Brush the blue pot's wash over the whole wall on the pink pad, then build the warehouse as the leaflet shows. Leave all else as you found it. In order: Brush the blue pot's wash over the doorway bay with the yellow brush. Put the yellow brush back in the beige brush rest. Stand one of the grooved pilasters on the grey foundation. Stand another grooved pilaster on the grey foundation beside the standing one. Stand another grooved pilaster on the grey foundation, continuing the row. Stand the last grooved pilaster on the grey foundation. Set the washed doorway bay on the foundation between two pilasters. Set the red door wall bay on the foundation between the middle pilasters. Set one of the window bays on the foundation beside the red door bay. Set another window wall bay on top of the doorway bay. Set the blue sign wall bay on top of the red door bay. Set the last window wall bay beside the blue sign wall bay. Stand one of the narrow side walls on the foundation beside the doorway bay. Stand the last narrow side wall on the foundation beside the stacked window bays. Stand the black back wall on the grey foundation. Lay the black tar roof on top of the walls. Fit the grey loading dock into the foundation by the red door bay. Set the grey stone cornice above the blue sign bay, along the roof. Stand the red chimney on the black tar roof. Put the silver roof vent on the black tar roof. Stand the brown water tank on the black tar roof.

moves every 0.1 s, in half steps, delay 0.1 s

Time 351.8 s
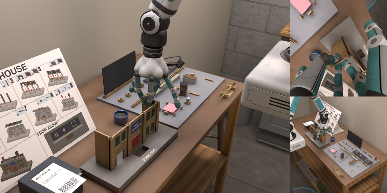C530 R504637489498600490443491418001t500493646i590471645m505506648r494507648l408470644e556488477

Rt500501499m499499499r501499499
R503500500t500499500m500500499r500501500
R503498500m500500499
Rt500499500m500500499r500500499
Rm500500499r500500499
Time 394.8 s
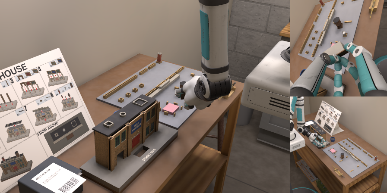C530 R539640502489561579516579441000t500497643i533488653m506506645r494506645l467489654e540501452

hold
R503498502
hold
hold
hold
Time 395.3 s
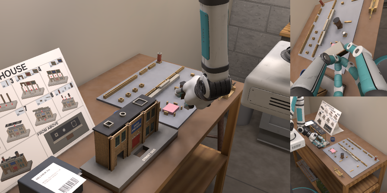C530 R539640502489561579516579441000t500497643i533488653m506506645r494506645l467489654e540501452

R500500490502486487500
R497502478505470474500
R495502474508464469500
R495502476508464469500
R495502476507464470500
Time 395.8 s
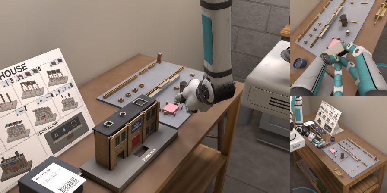C530 R538641497483560578546575452000t500497643i533488653m506506645r494506645l467489654e540502446

R495502476507464470500
R494502478508464469500
R494502478510464470500
R492502477510464470500
R494502478508466472500
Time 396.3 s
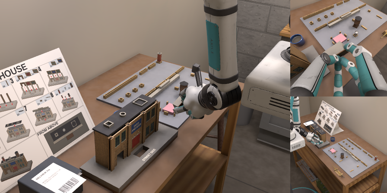C530 R535642490474560576578559480000t500497643i533488653m506506645r494506645l467489654e541503440

R496502485508474479500
R500502493
R501500498
hold
hold
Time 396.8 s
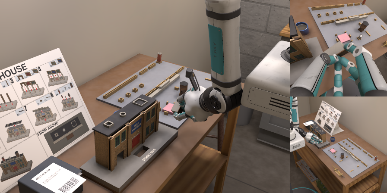C530 R534642488471560575585552491000t500497643i533488653m506506645r494506645l467489654e541504437

R503498500495508504500
R504498498491518506500
R504500495488524509500
R502500494485528511500
R503502492482534514500
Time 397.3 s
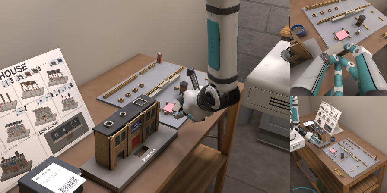C530 R534643487480565573579555473000t500497643i533488653m506506645r494506645l467489654e543500440

R504502491481536513500
R504504488481536513500
R503504485479536515500
R503504485479538515500
R502506484479538515500
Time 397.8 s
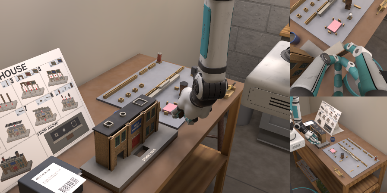C530 R535644483495576565555556438000t500497643i533488653m506506645r494506645l467489654e547495444

R501506481479536515500
R500506480481536513500
R497506478481536513500
R495506476478536513500
R495504476479536515500
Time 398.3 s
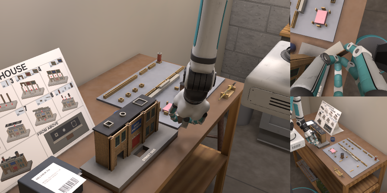C530 R535647476504587549522547415000t500497643i533488653m506506645r494506645l467489654e549492449

R492502477479536515500
R492504474479534515500
R489504475479534515500
R487502473479536515500
R487500473478536516500
